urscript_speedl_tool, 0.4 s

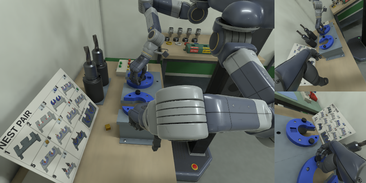R 23 486 671, 0 100 0, -78 0 -62, 13, tips 10 31 123, 27 60 125, 3 59 124, -10 43 56, -22 42 51. L 45 364 257, 0 100 0, 30 0 -95, 73, tips 14 -3 124, 24 -90 125, 6 -91 125, -10 -40 66, -21 -39 60. Base. Camera 656, 2 64 77, 100 -3 0

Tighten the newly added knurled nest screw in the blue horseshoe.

speedl(in_tool([-0.002, 0.001, 0.001, 0.00, 0.00, 0.26]), a=5) # right
rq_move(255) # right
set_thumb([0.003, 0.002, -0.001]) # right
set_index([-0.001, -0.003, -0.001]) # right
set_middle([0.000, 0.000, 0.000]) # right
set_ring([0.000, 0.000, 0.000]) # right
set_little([0.000, 0.000, 0.000]) # right
speedl(in_tool([0.000, 0.000, 0.000, 0.00, 0.00, 0.00]), a=5) # left
rq_move(62) # left
set_thumb([0.000, 0.000, 0.000]) # left
set_index([0.000, 0.000, 0.000]) # left
set_middle([0.000, 0.000, 0.000]) # left
set_ring([0.000, 0.000, 0.000]) # left
set_little([0.000, 0.000, 0.000]) # left
set_base([0.000, 0.000, 0.000])
